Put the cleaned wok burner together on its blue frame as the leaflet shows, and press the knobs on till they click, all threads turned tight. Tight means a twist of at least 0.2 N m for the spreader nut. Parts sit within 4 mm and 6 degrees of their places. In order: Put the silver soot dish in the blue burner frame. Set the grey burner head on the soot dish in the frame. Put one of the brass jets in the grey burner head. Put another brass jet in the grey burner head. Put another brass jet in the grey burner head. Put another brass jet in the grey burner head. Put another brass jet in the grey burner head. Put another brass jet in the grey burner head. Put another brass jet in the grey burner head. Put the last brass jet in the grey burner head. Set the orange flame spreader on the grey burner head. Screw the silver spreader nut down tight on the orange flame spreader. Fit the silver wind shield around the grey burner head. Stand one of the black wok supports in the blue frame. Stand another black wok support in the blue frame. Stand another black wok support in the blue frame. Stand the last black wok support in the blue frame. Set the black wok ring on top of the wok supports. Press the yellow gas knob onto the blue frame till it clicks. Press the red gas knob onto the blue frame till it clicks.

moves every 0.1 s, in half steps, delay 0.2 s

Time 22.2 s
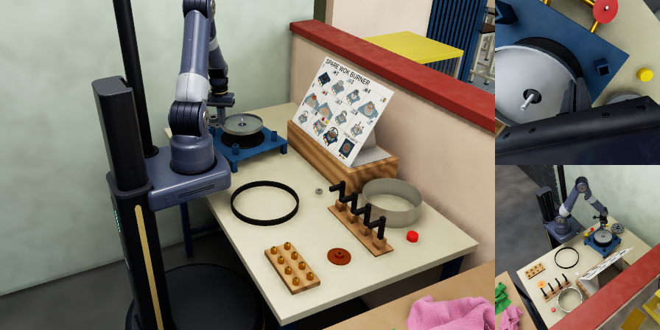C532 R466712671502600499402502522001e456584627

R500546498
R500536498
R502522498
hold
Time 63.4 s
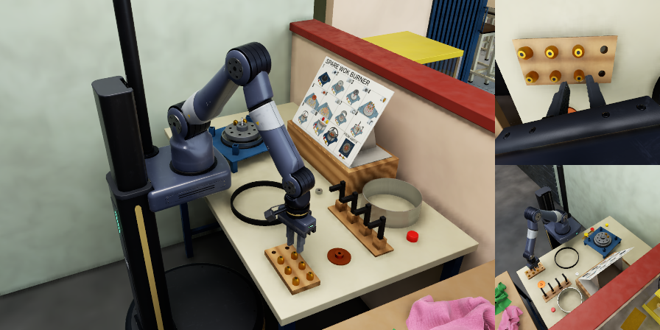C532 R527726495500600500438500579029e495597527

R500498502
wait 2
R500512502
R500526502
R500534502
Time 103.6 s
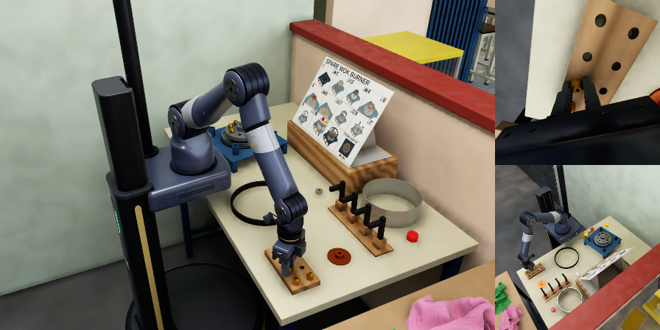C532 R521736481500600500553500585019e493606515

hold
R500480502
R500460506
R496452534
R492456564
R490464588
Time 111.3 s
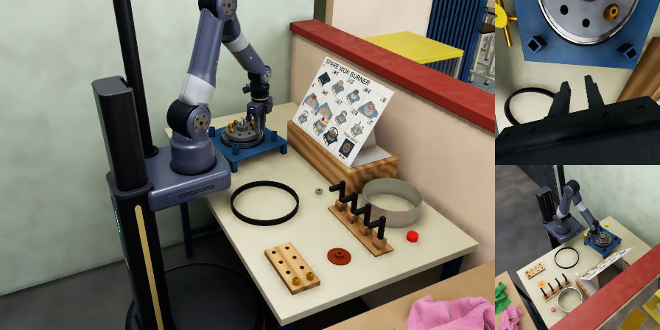C532 R506704632500600500559500581026e474574599

R521512392498506500500
R521514392498506500500
R521514392498506500500
R521512392498506500500
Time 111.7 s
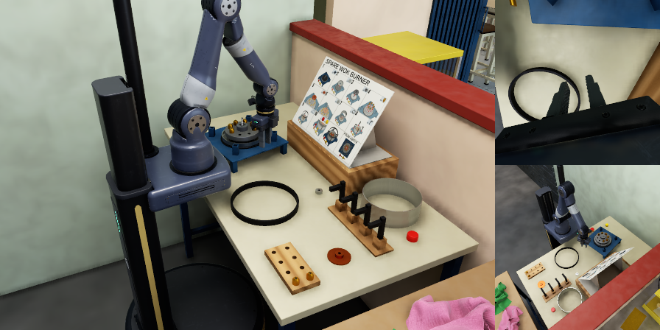C532 R510706609499600501562500578029e477573589

R521512392498506498500
R521514392498504498500
R521514392498504500500
R521514392498506500500
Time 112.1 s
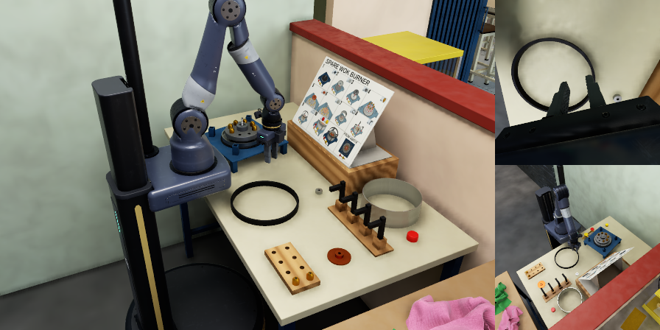C532 R514709585500600500565500576029e483574578

R521514392498506500500
R521514392500506500500
R523514392500506500500
R523514392498506500500
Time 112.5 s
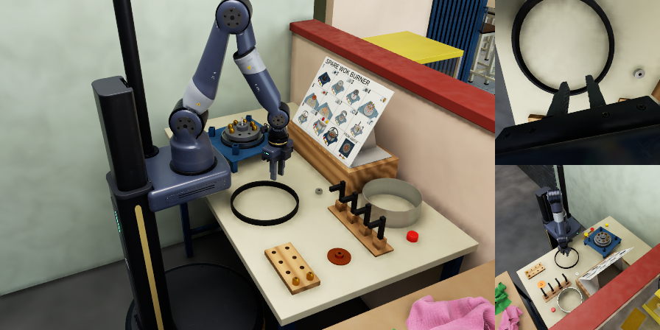C532 R519712562500600501568500573029e488577566

R521514390
R521514390498504500500
R523514392498506500500
R523514392498506500500
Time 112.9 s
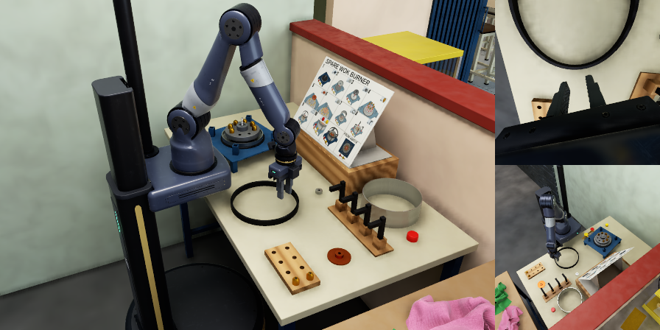C532 R524715536500600501572500570029e491581552

R521514392498506500500
R521514394498506500500
R521514394498506500500
R521514394498506500500
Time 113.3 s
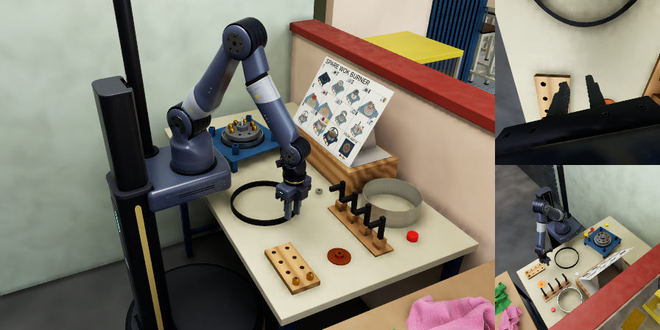C532 R528718516500600501574500567029e494588539

R521514394498506500500
R519516396498504498500
R519518402500504498500
R516518414500506500500
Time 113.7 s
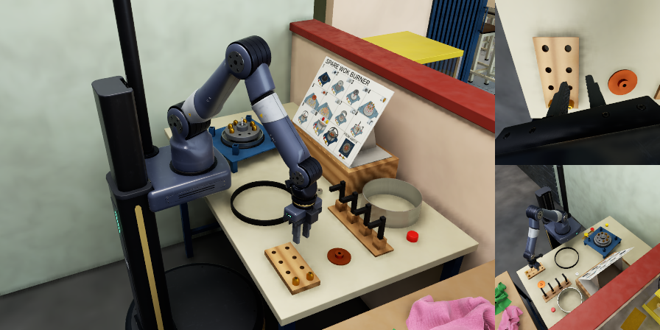C532 R533722490500600500577500563029e496598526

R512520436
R506518460498502500500
R502510482
hold
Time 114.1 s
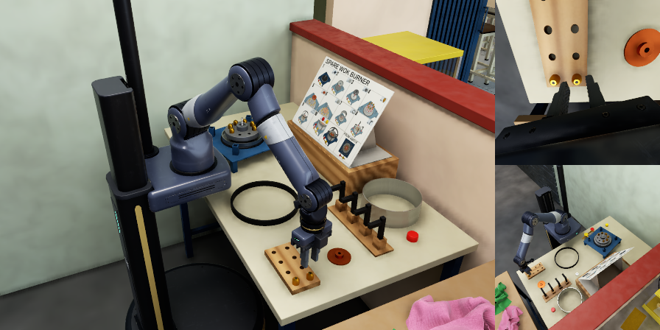C532 R536726476500600501579500561029e497607518

hold
hold
hold
hold
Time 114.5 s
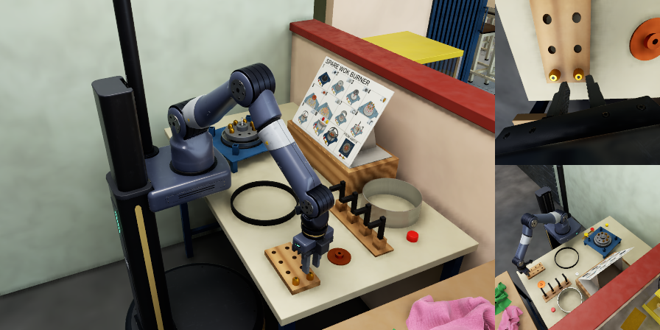C532 R536726474500600500579500561029e497608517

R500498504
R500498506
hold
hold
hold
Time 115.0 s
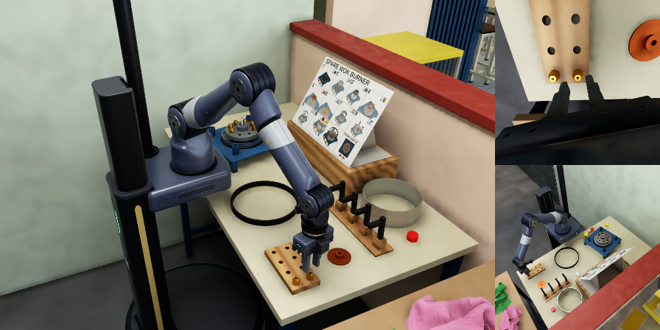C532 R536726475500600500579500561029e497607518

R498512500
R498526502
R498534502
R500534502
R500530502
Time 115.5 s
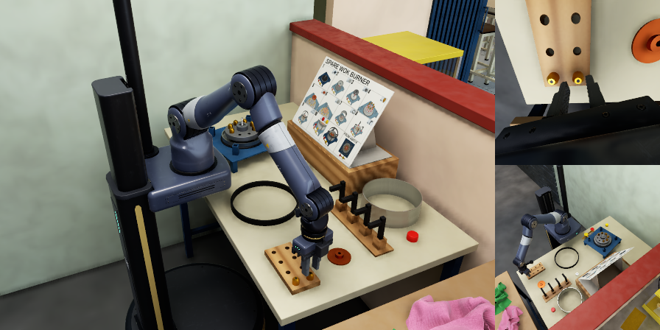C532 R536732475500600500579500561029e498610516

R498524502
R498512502
hold
R500500502500500500471
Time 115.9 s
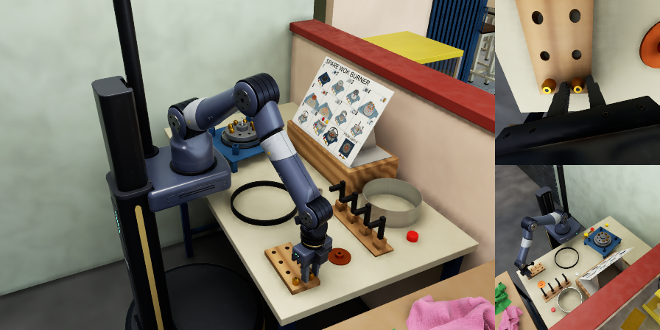C532 R536736475500600500579500561029e500614515

hold
hold
R498500500
hold
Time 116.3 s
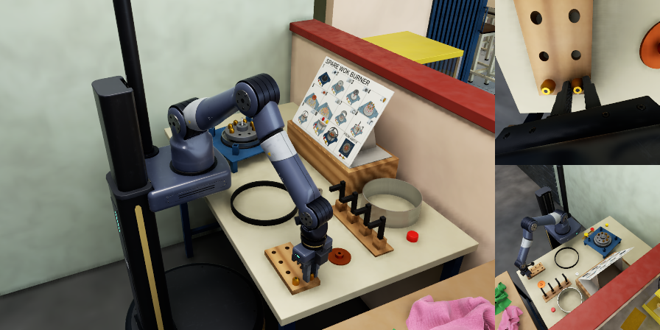C532 R536736475500600500579500561020e500614515

hold
R498480500
R498462506
R496454530
R494456558500502500500
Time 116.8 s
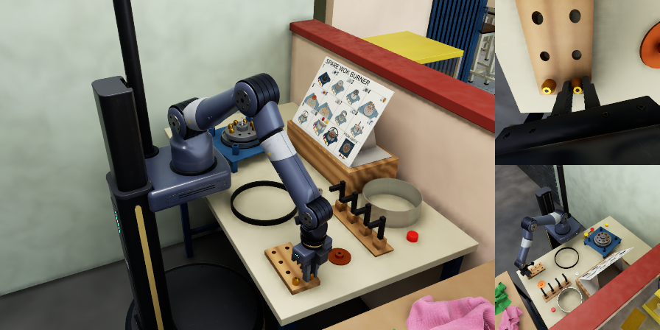C532 R536734475500600500579500561019e499611516

R490464582
R487472600500502500500
R487478606500504500500
R487480606
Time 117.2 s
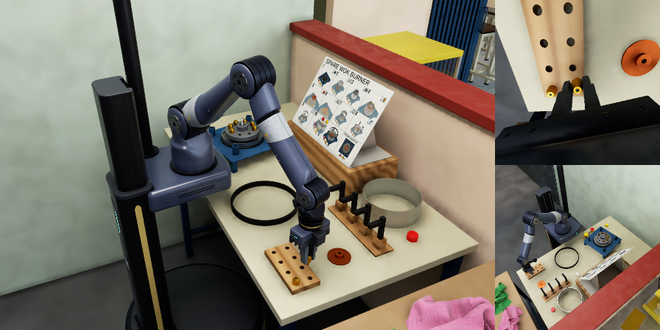C532 R534725491500600500580500560019e497599526

R485482604500502500500
R485482606500502500500
R485482606502502500500
R483482606502504500500
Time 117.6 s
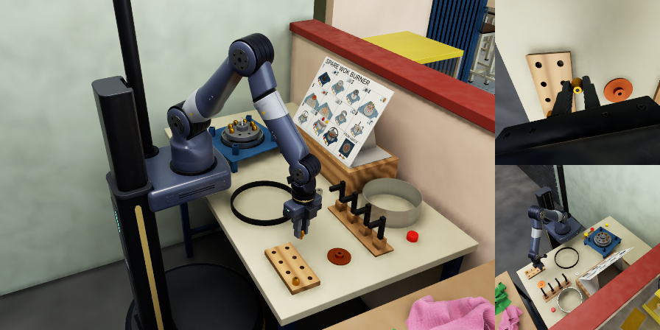C532 R531722511500600499581501558019e497590539

R481482606
R479482604
R479482602502502500500
R477482604502504500500
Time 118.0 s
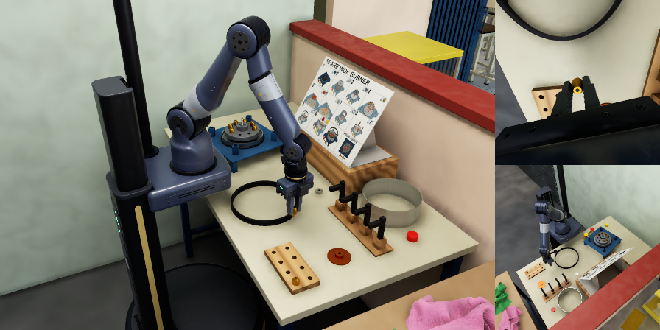C532 R528718535500600499582501557019e495583552

R475484602500504500500
R475484600
R473482602502502500500
R471482602502504500500
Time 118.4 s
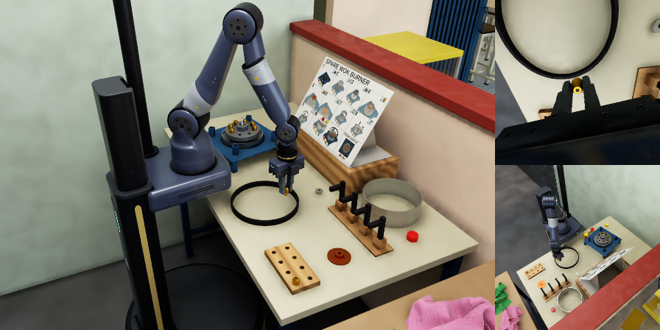C532 R523715557500600499584501555019e490578566

R469482602
R469484600502502500500
R469484600502504500500
R467484600
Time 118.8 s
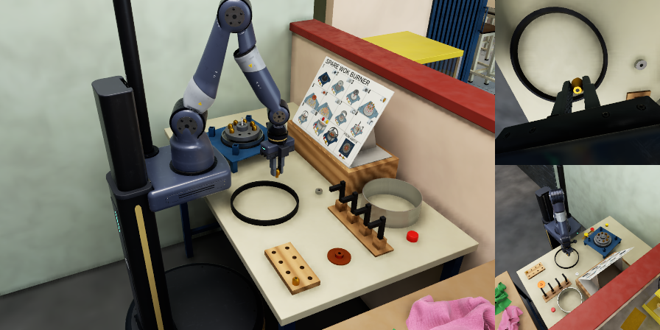C532 R516711579500600499585500553019e484574579

R465482602502502500500
R461482600502502500500
R461482598502504500500
R461484598
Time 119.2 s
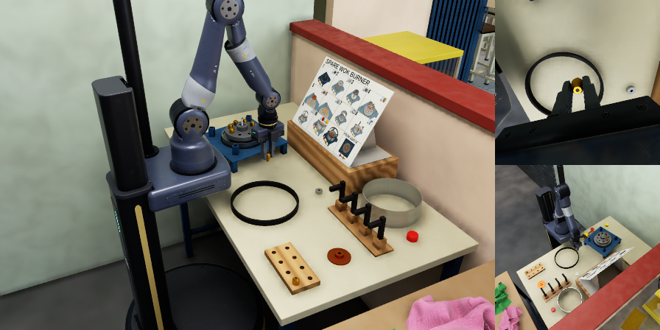C532 R509707601500600499586500551019e475572588

R459484598502502502500
R459482598502504502500
R460484596
R457486598502502500500
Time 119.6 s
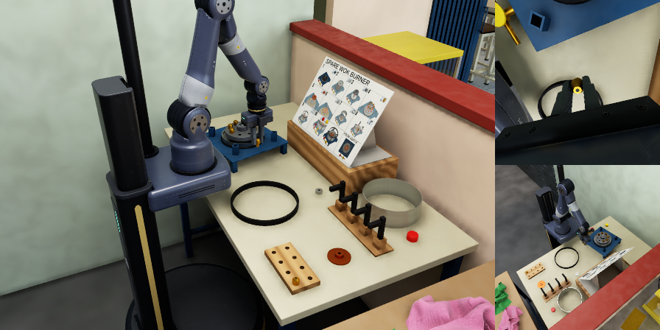C532 R499704622500600499587500550019e469572596

R455490598502502500500
R458496596502504500500
R462514586
R468530572
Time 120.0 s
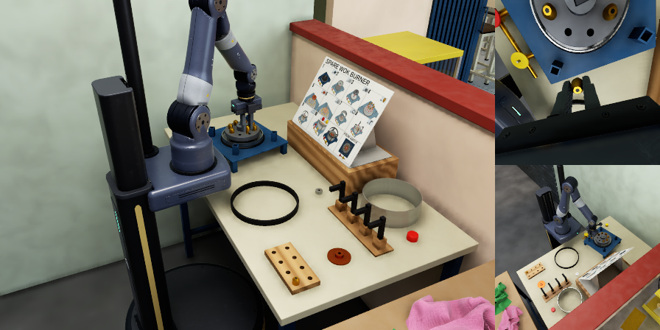C532 R490702643500600500588500548019e464573605

R482536542
R494534516
R502520502
R502506500
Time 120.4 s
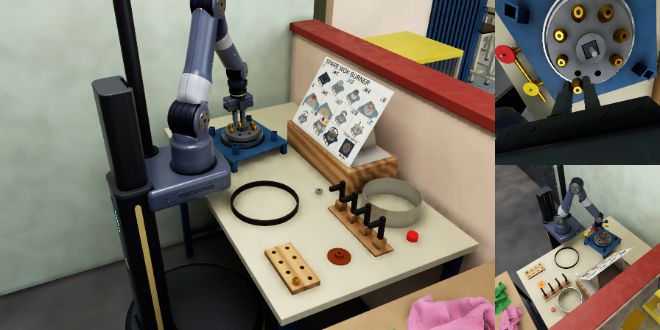C532 R484708655500600500588500547019e465578616

hold
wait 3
R500500496
R502500494
hold
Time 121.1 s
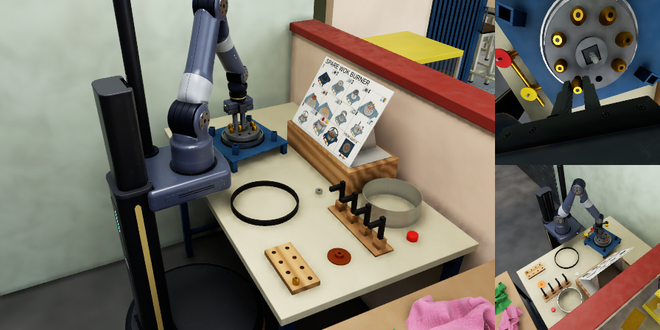C532 R484710656500600500588500547019e466579616

hold
hold
R500504498
R500510498
R500512498
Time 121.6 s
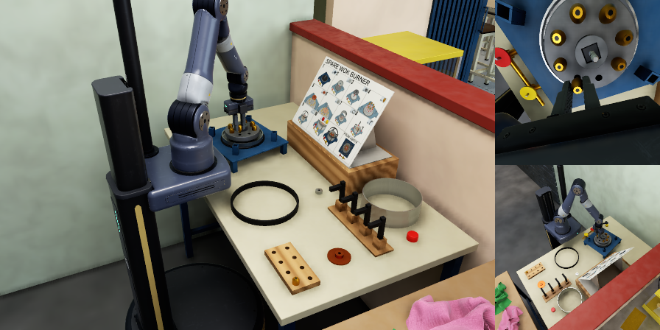C532 R484710655500600500588500547019e466579617

R500512498
R500512498
R500512498
R500512498
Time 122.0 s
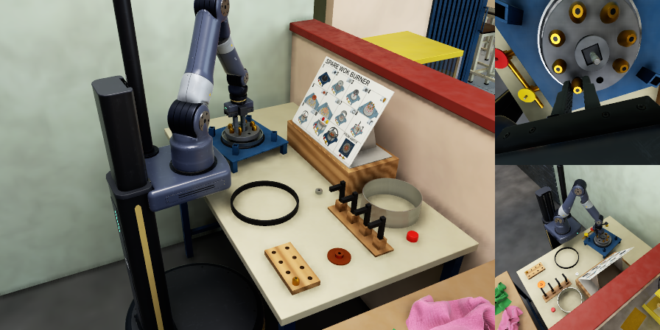C532 R484713655500600500588500547019e467581619

R500510498
R500506498
hold
hold
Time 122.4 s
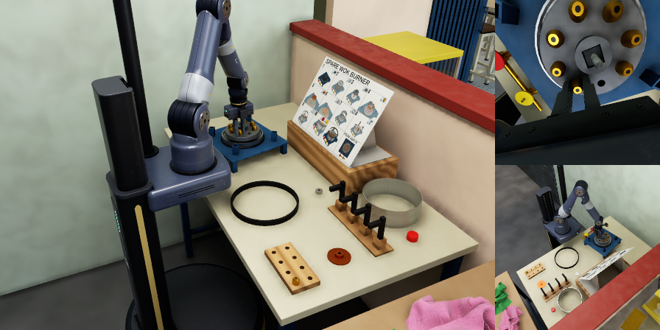C532 R484716655500600500588500547019e468582621

hold
R500498498500502500510
R500498498500502500508
hold
hold
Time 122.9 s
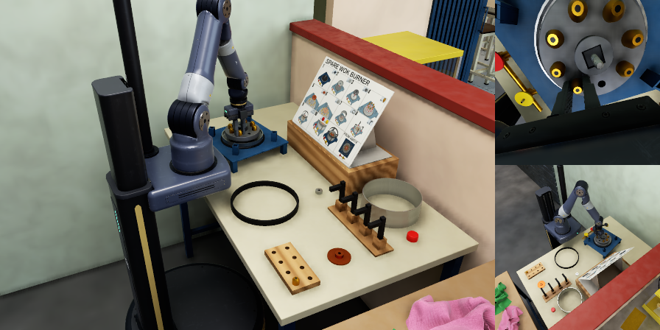C532 R484716655500600500589500546029e468582621

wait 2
R500480498
R500460496
R504444484
R512442468500498500500
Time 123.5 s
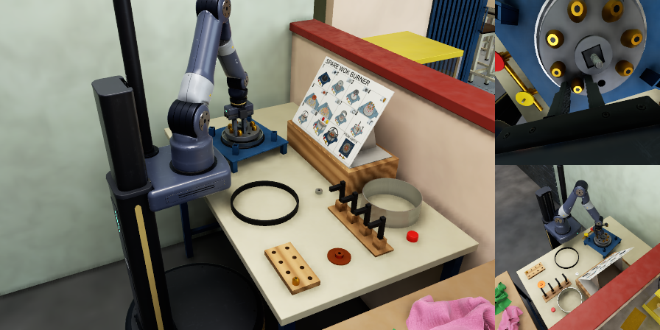C532 R484713655500600500589500546027e467580618

R524458438
R534476412498498502500
R539494400
R539504398500496500500
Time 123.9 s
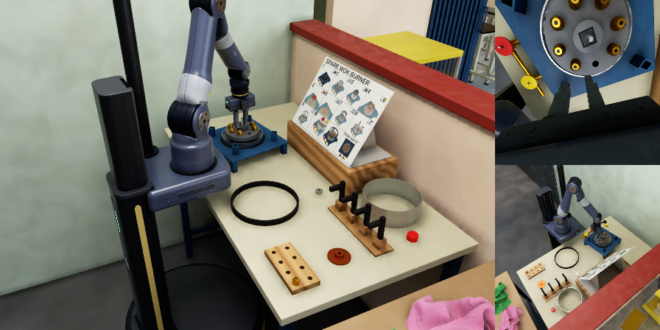C532 R488703646500600500588500547027e465573604

R539510400
R539512398
R537512398498496500500
R537514396
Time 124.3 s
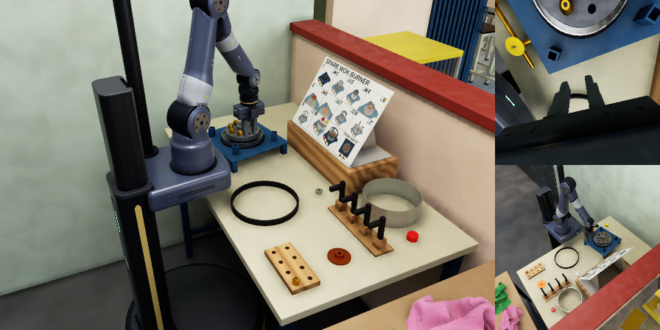C532 R496704624499600501587500549027e468571594

R537514396500496498500
R535514396
R533514396498498500500
R531514398498496500500
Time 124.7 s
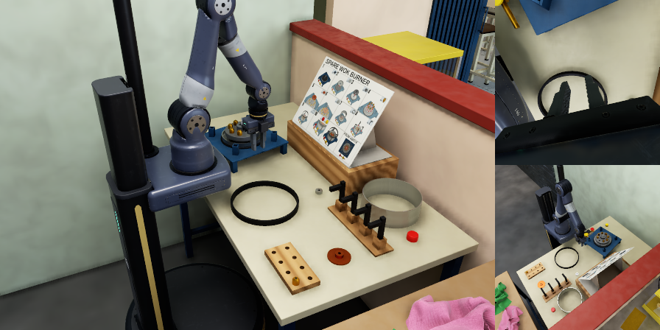C532 R504706602500600501586500551027e474571586

R531514394
R529514394498496498500
R527514396
R525514396498498500500
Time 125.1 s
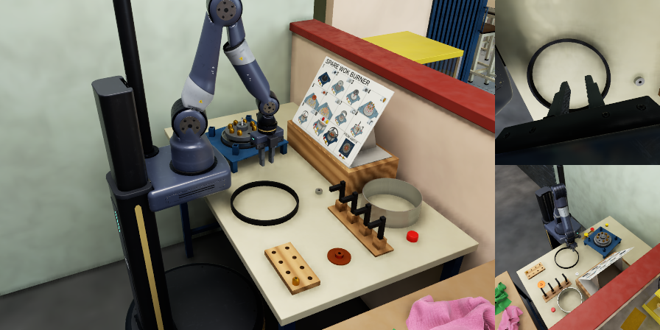C532 R512710577500600501585500553027e481573575

R525514392498496500500
R523514392498496500503
R521514394
R519514394498498500500
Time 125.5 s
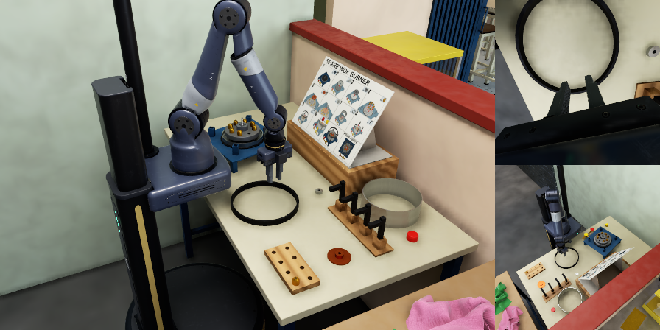C532 R517713555500600501584500555030e486576563

R517514392498496500500
R515516390498496500500
R515516392
R513514394498498500500
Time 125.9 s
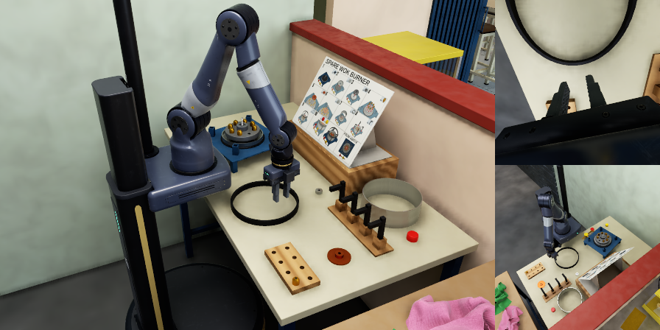C532 R520715534500600501583500556030e489581549

R511514394498496500500
R509514392
R509514392498498500500
R507514394500498500500
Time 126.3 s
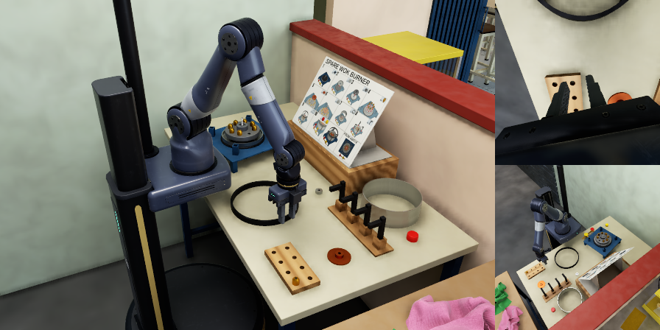C532 R523718511500600501581500558030e491588536

R507516396500496500500
R505516396
R505518402498498500500
R504518414498498500500
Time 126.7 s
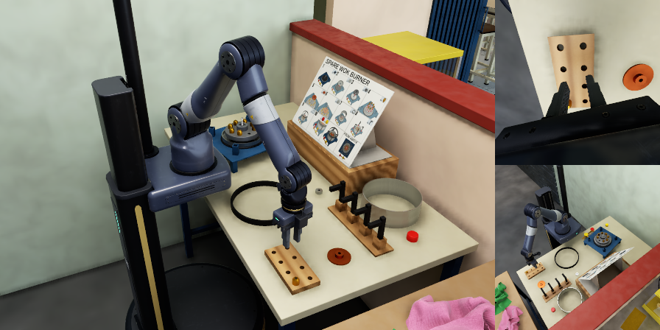C532 R525722485500600501580500560030e491597523

R504520438498498500500
R502518462
R500510484
R500502494
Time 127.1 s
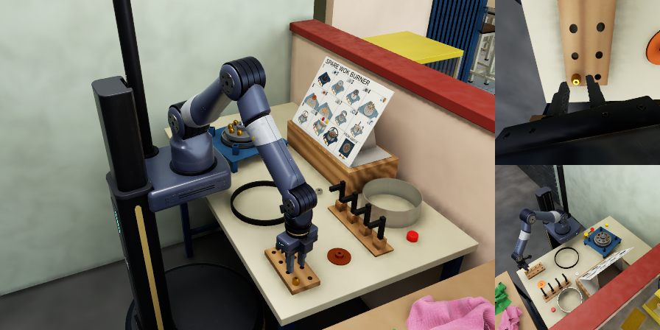C532 R525726471500600501579500561030e491605515

hold
hold
hold
hold
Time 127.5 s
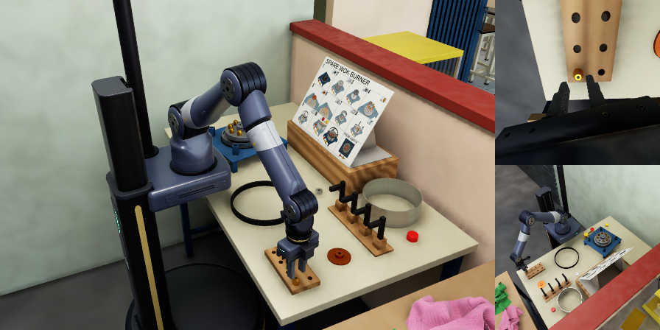C532 R526726470500600500579500561030e492606514

R498498504
R498498506
hold
hold
hold
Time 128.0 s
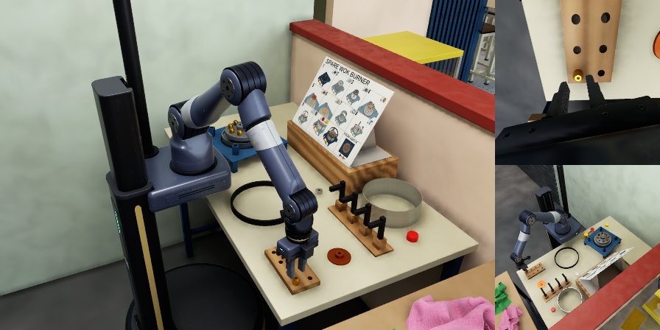C532 R525726470500600500579500561030e491605515

R500512502
R500524502
R500534500
R500534500
R500532502
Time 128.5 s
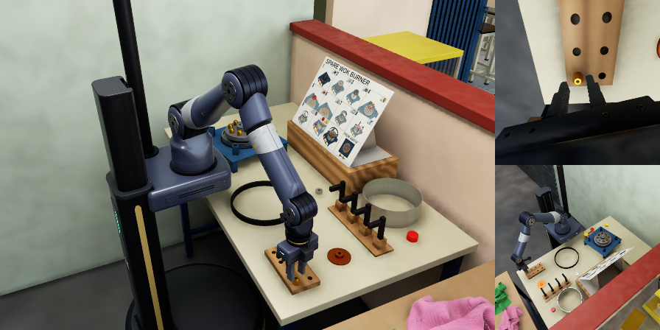C532 R526731470500600500579500561030e493608513

R500522502
R500512502
hold
R498500502500500500470
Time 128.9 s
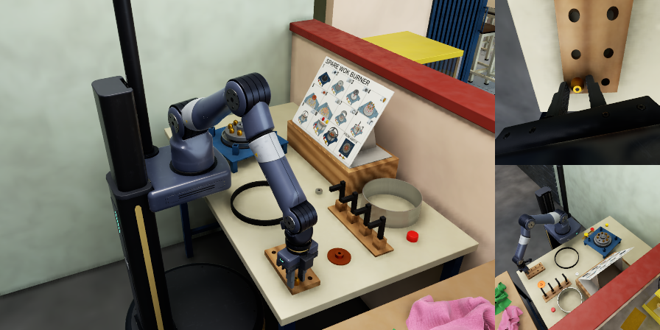C532 R526736470500600500579500561030e494612511

hold
hold
hold
hold
